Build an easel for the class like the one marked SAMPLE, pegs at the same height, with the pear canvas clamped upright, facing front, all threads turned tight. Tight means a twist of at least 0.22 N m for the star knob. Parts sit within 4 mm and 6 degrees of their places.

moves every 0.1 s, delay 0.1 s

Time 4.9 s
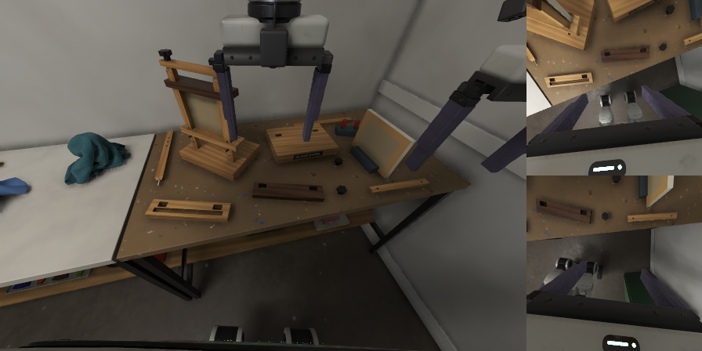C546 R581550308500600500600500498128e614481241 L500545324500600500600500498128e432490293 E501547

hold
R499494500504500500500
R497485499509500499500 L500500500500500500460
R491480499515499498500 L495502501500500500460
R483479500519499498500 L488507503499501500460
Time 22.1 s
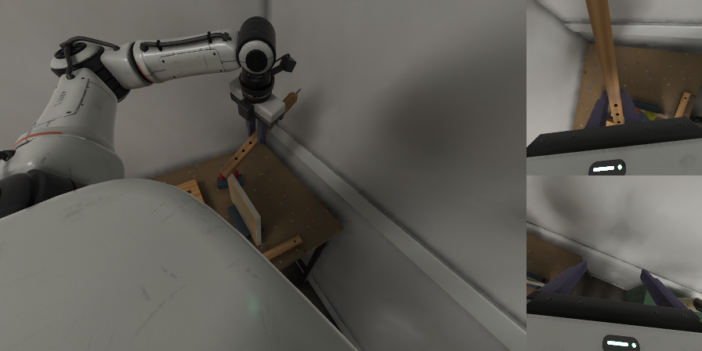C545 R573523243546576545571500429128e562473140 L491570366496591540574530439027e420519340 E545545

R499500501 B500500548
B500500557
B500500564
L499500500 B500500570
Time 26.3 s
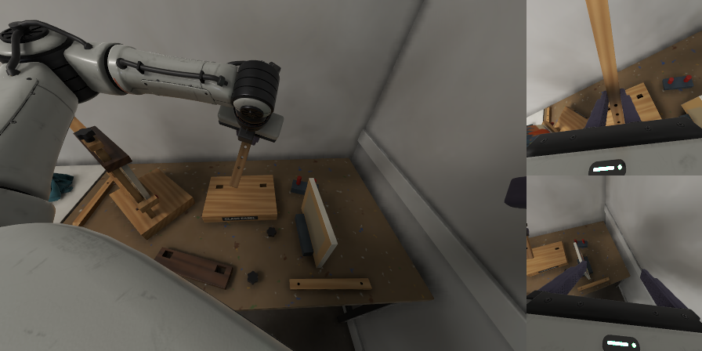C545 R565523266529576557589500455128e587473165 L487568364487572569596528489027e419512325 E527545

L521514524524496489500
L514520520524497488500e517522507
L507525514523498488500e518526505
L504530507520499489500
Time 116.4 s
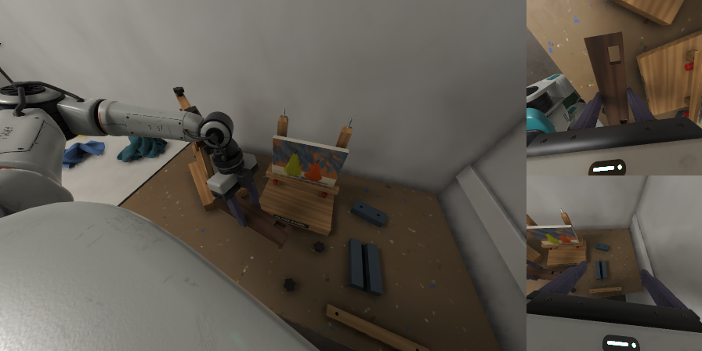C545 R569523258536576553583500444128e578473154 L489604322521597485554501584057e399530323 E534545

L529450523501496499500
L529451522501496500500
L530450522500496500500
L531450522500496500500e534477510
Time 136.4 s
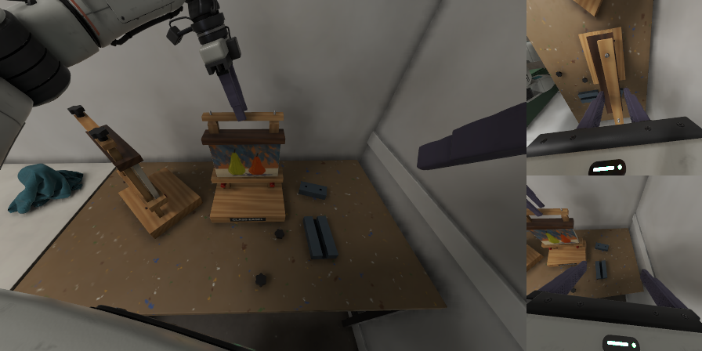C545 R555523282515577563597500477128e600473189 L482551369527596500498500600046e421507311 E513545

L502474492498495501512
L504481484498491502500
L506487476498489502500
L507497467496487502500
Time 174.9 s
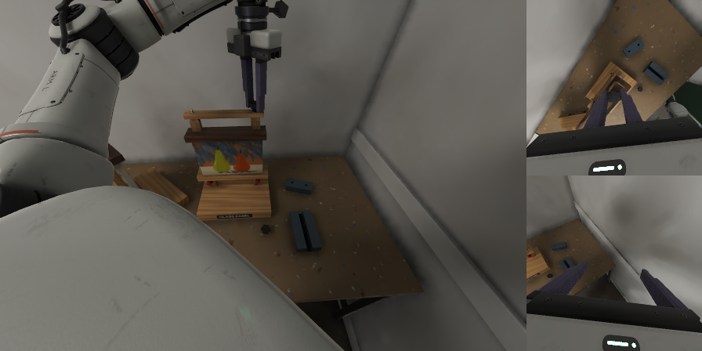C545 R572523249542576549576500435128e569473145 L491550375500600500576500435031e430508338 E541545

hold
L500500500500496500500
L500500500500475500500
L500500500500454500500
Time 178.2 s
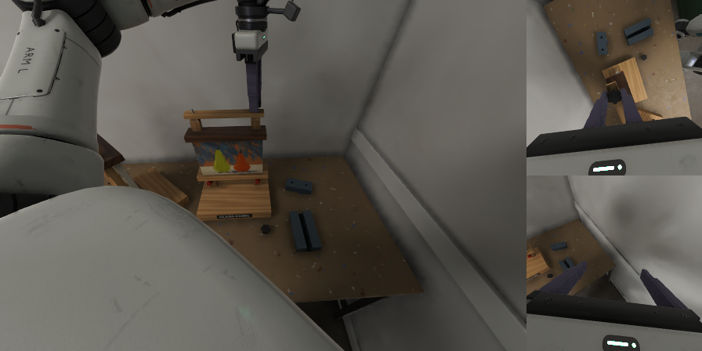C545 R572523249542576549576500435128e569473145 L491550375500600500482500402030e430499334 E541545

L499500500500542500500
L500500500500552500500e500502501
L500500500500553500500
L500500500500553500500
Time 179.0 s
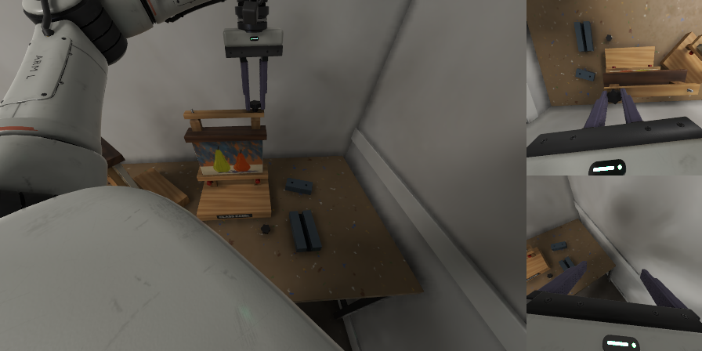C545 R572523249542576549576500435128e569473145 L491550375500600500400500494030e430502335 E541545

L500500500500554500500
L500500500500553500500
L500500500500553500500
L500500500500553500500e500501500
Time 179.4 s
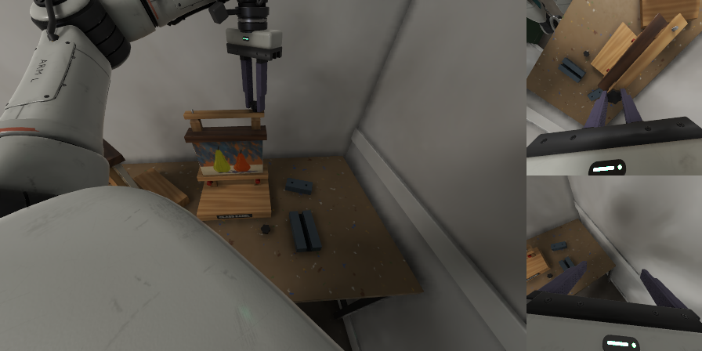C545 R572523249542576549576500435128e569473145 L491550375500600500426500568030e430504336 E541545

L500500500500553500500
L500500500500553500500
L500500501500553500500
L500500500500554500500
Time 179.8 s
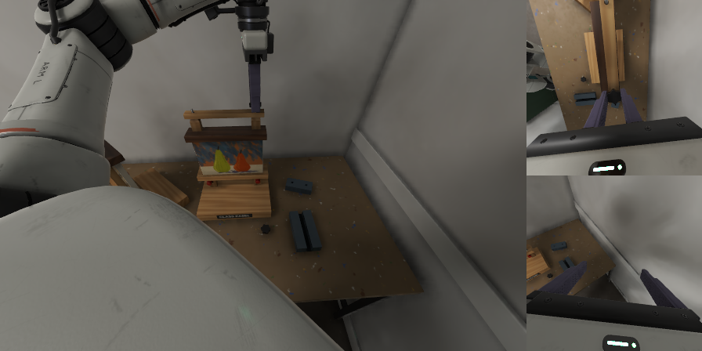C545 R572523249542577549576500435128e569473145 L491550375500600500497500600030e430505337 E541545

L501500500500552499500e499501500
L501500500500543500500
L501500500500534500500
L500500500500530500500
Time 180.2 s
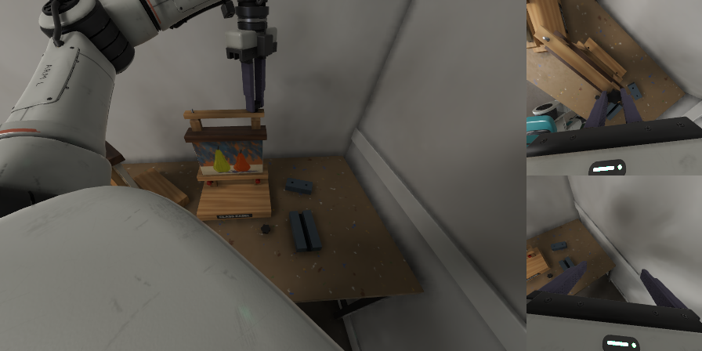C545 R572523249542576549576500435128e569473145 L491550375500600500565500576030e430505337 E541545

L500500500500529499500
L500500500500529500500
L500500500500529500500
L500500500500529500500
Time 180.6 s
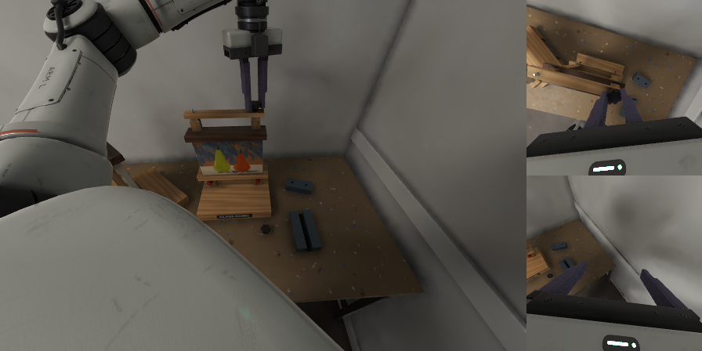C545 R572523249542576549576500435128e569473145 L491550375500600500591500541030e430507337 E541545

L500500500500528500500
L500500500500519500500e499498499
hold
hold
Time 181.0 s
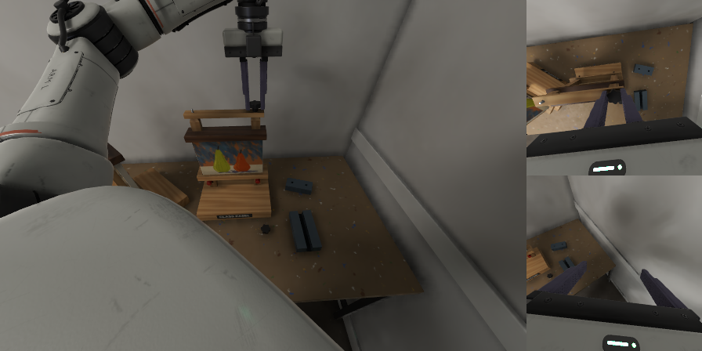C545 R572523249542576549576500435128e569473145 L491550375500600500600500507030e430507338 E541545

hold
L500500499500502500520
hold
hold
hold
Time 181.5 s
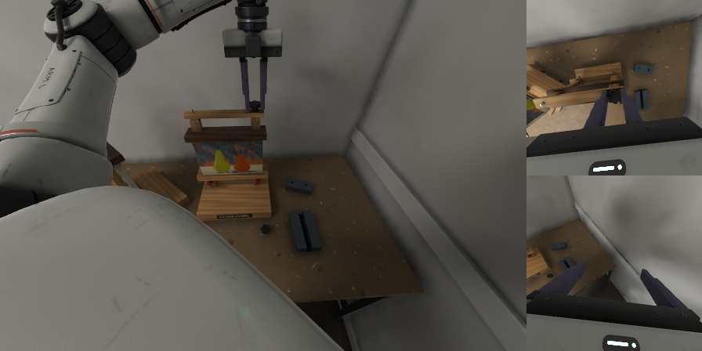C545 R572523249542576549576500435128e569473145 L491550375500600500600500506030e430507337 E541545

hold
hold
hold
hold
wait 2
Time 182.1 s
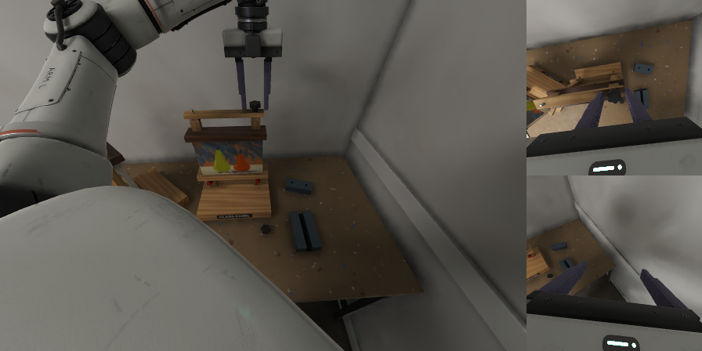C545 R572523249542576549576500435128e569473145 L491550375500600500600500504050e430507337 E541545

L500493500
L500480500
L503473499502498496500e499485494
L507476497505494491500e486489492
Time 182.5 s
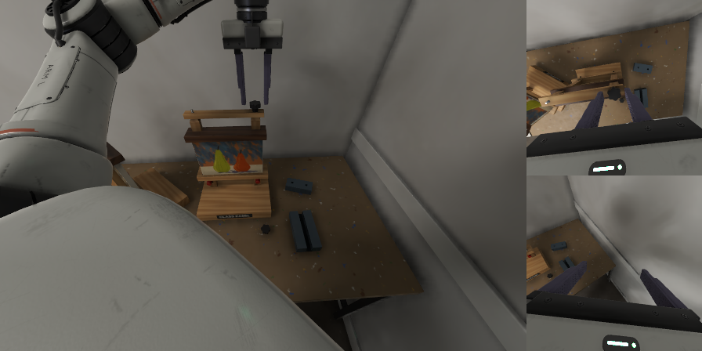C545 R572523249542577549576500435128e569473145 L491545375501600500600499504050e431505337 E541545

L511481492508490485508e473500492
L517484485510487479500e463510491
L522488479509484476500e460516490
L525492474506482474500
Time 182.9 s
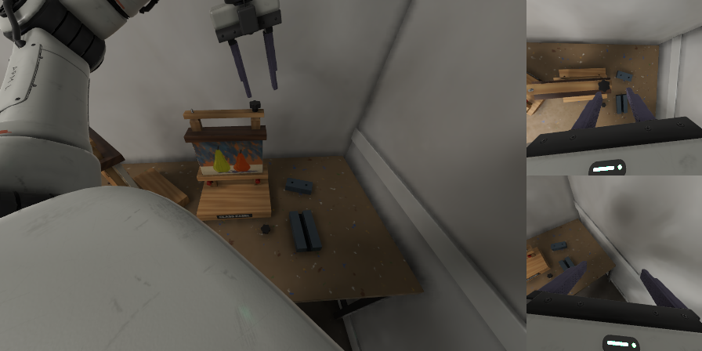C545 R572523249542577549576500435128e569473145 L497537370525596515594473519058e421504333 E541545

L525497471502482476500
L524503469498482480500
L523509469494481485500
L521515469489481491500
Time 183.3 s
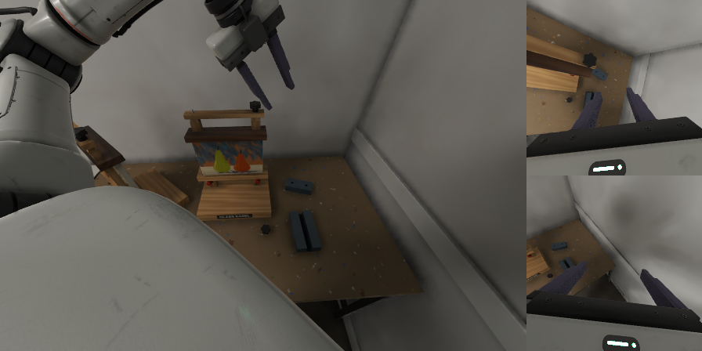C545 R572524249542577549576500435128e569473145 L508537357548583528572445542058e408512330 E541545

L518520469486480497500
L516525469483478502500e524482507
L514530469482477507500e533477508
L512533471482478512500e540478509
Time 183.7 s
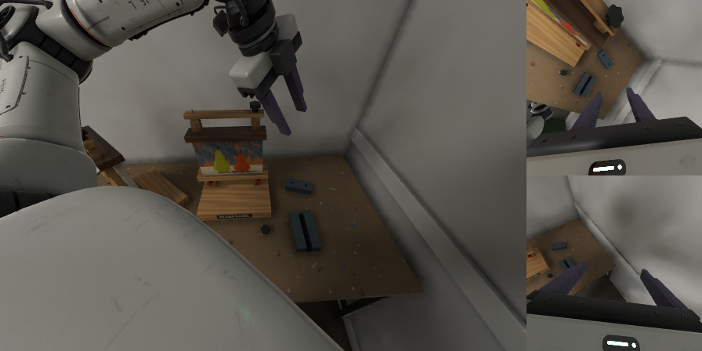C545 R572524249542576549576500435128e569473145 L515546343541588525552455573058e414508332 E541545

L509532475483481513500e541483508
L507527480486484511500
L504518487492489508500
L502508494
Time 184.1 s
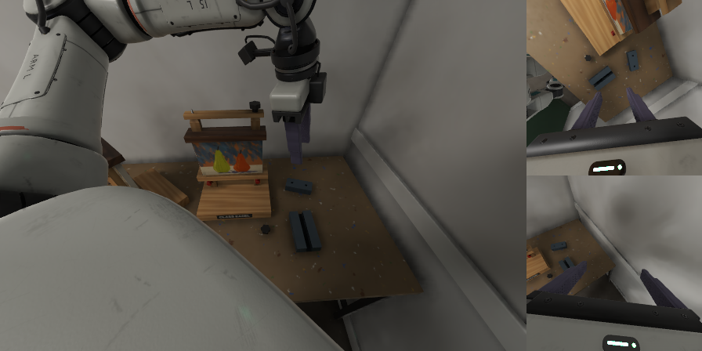C545 R572524249542576549576500435128e569473145 L519559333519597512535482592058e431501335 E541545

L500501498499499500500
hold
hold
hold
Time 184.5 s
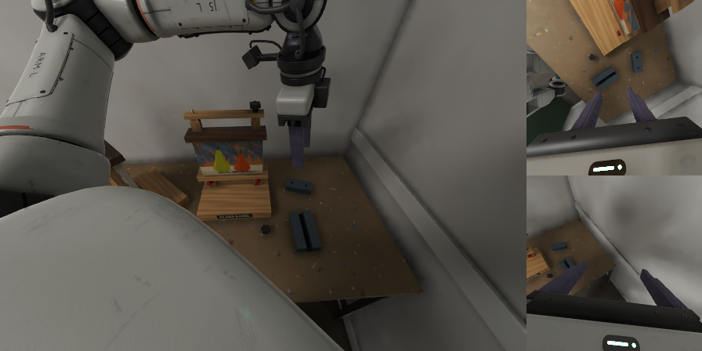C545 R572524249542576549576500435128e569473145 L519560332518598511533484593058e433500336 E541545

B500500501
B500500509
B500500524
L499500501 B500500540
R499500501 B500500554
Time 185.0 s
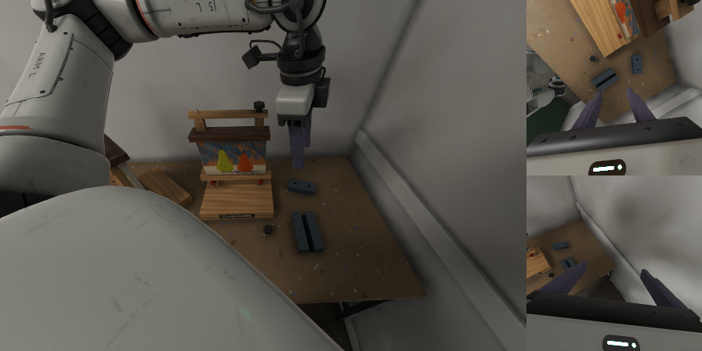C545 R572524249542576549576500435128e569473145 L519560332518598511533484593058e433500336 E541545

B500500563
L499500500 B500500567
B500500567
B500500561
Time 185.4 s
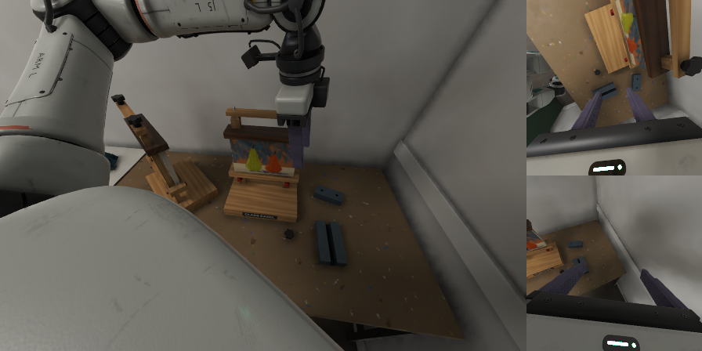C545 R572524249542577549576500435128e569473145 L519560333518598511533484593058e433500336 E541545

B500500551
B500500537
L501500500 B500500521
hold
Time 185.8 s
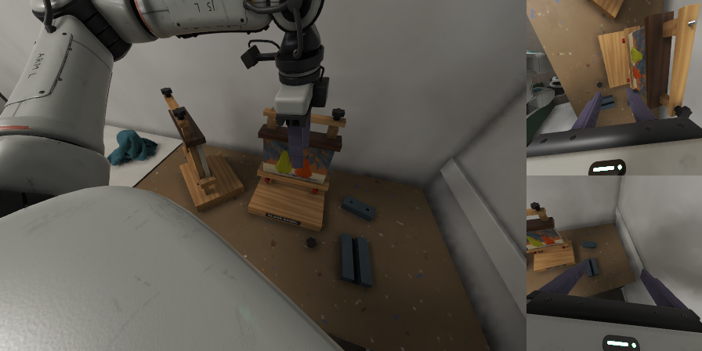C545 R572524249542577549576500434128e569473145 L519560333518598511533484593058e433500335 E541545

R501500499 L502501499
hold
L500500500
hold
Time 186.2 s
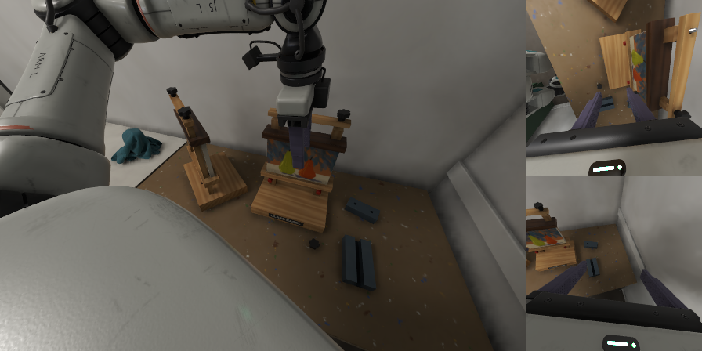C545 R572524249542577549576500435128e569473145 L519560332518598511533484593058e433500336 E541545

hold
hold
L505511496
L510524492499499501500
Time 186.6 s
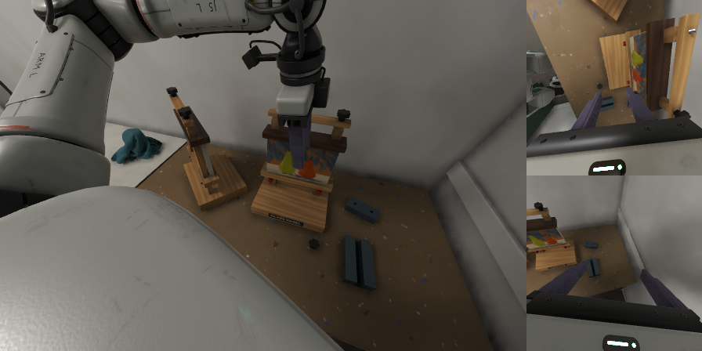C545 R572524249542576549576500435128e569473145 L519560333518598511533484593058e433500336 E541545

L515536490498498502500
L518544488498497503500
L517549484497495504500e533509506
L514552481495493505500e535512505
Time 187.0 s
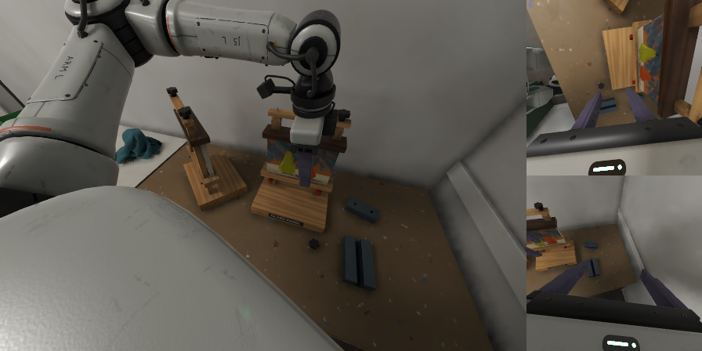C545 R572524249542576549576500435128e569473145 L525574328514599509531487594058e442503338 E541545

L513552479495493505500e537513503
L513552478496494505500
L514552480497495504500
L514552484498496503500
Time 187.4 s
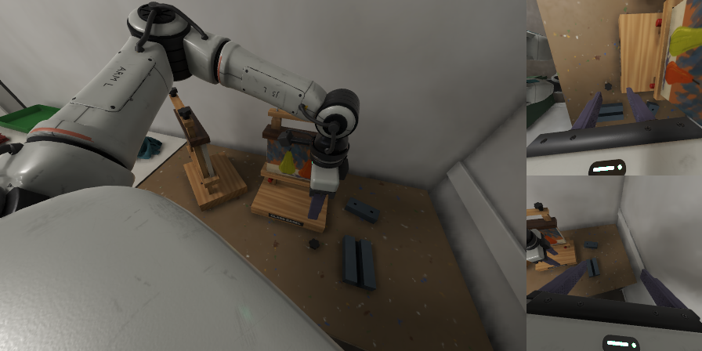C545 R572524249542576549576500435128e569473145 L531597319505600503522496597058e459509339 E541545

L513552488498497502500
L512550492499497502500
L508542495499498501500
L505531497
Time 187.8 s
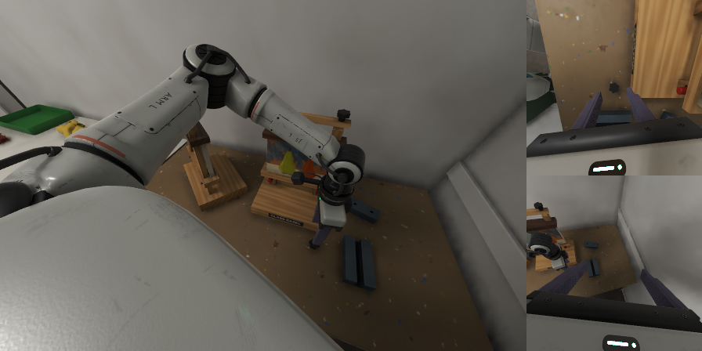C545 R572524249542576549576500435128e569473145 L537620314500600501517499599058e474522339 E541545

L502517499
hold
L500500501500500500500
hold
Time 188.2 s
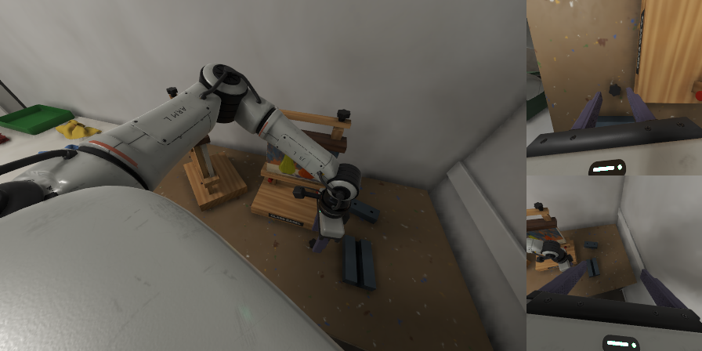C545 R572524249542576549576500435128e569473145 L538629313500600500516500599058e477527338 E541545

L500499500
hold
hold
L500507500500505500500
L500514501500511500500e503505499
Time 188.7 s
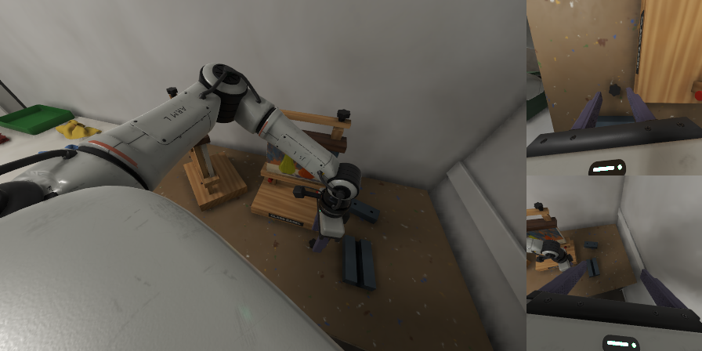C545 R572524249542576549576500435128e569473145 L538629313500600500516500599058e477527338 E541545

L500518501500514500500e506508498
L501517500500515500500
L500518500500515500500
L500516501500513499500
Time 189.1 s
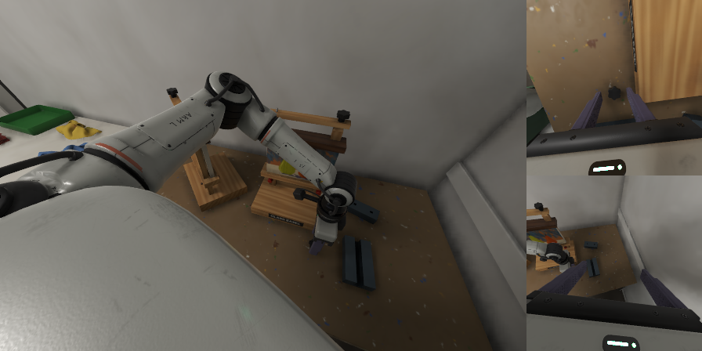C545 R572524249542576549576500435128e569473145 L538636313500600500535500594058e478531337 E541545

L500509500500508499500
hold
hold
L500500500500499500460
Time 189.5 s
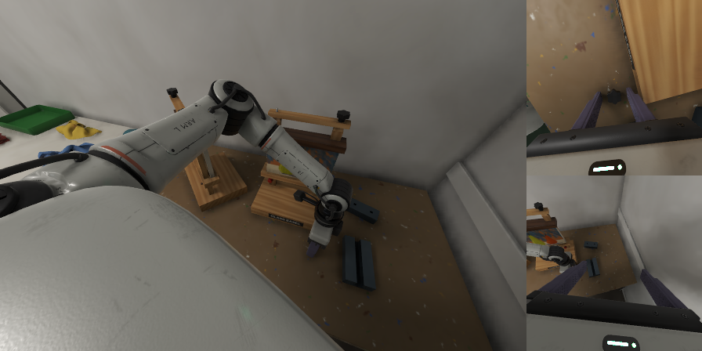C545 R572524249542576549576500435128e569473145 L538641313500600500547500588058e479533337 E541545

L500500500500499500460
L500500500500500500460
L500500500500500500460
L500500500500500500490
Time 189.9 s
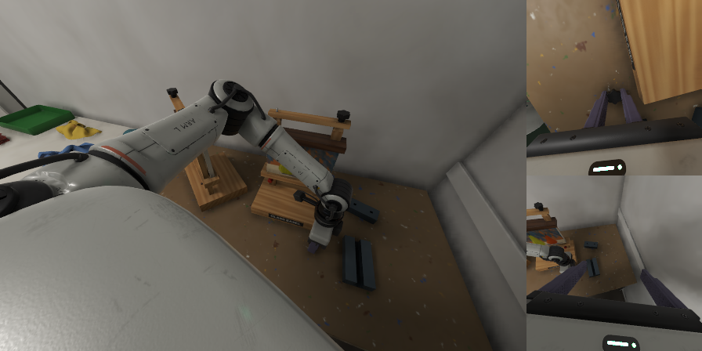C545 R572524249542576549576500435128e569473145 L538641313500600500546500589030e479533337 E541545

L500500500500500500490
L500500500500500500490
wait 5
L500484500
L500468500500498500500
L499457500500489500500
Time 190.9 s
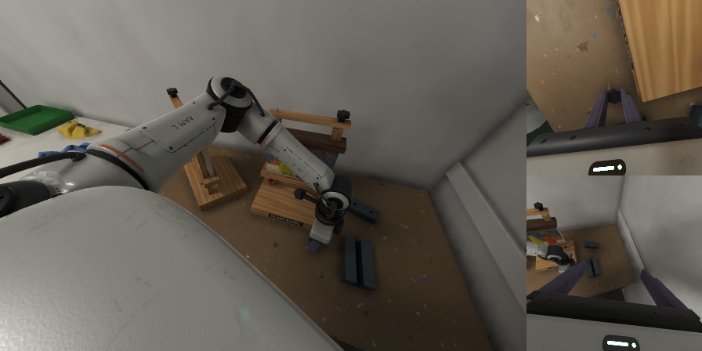C545 R572524249542577549576500435128e569473145 L539636313501600500546499589030e478532337 E541545

L496454500500478501500e488470502
L494452501500471501500
L491453502500468501500
L490455505499467500500
